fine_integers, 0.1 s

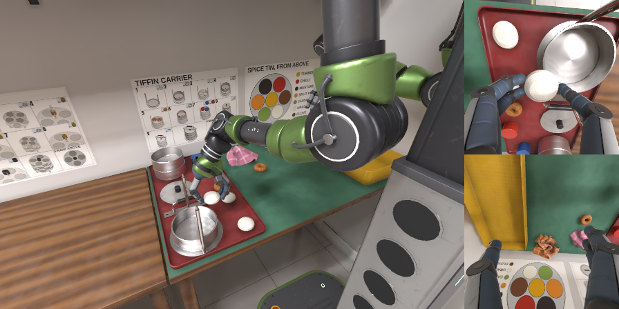R 417 -202 303, 18 0 -98, -17 99 -3, 126, tips 0 -75 146, 12 74 147, -12 74 147. L 291 331 111, 1 0 -100, 1 100 0, 48, tips 0 33 145, 12 -33 146, -12 -32 146. Base. Camera -228 466 570, 80 -33 -50, -40 -92 -4
41665,-20220,30340,-2534,29544,-255,12610,0,-7486,14558,1152,7365,14673,-1152,7365,14673,29123,33076,11114,167,31292,-74,4844,0,3314,14500,1152,-3293,14636,-1151,-3187,14610,0,0,0

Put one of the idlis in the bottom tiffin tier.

41664,-20219,30348,-2536,29553,-265,12610,0,-7483,14560,1152,7360,14675,-1151,7360,14675,28926,36019,11060,3082,30979,-75,3360,0,2937,14433,1151,-2949,14574,-1151,-3009,14642,-2,0,0
